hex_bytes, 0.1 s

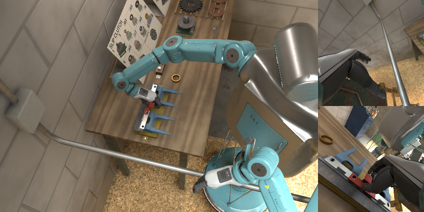R -98 1318 733, 12 99 -3, 96 -12 -24, 34, tips 15 22 124, 21 71 125, 4 72 125. L 129 993 256, 0 100 0, 98 0 18, 96, tips 15 12 123, 21 -106 124, 4 -107 125. Base. Camera 2256, -4 88 48, 100 5 0

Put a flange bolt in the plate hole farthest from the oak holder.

8008037F1800800800A60800800800800800800800800800800800800800800800000800800800800800800800800800800800800
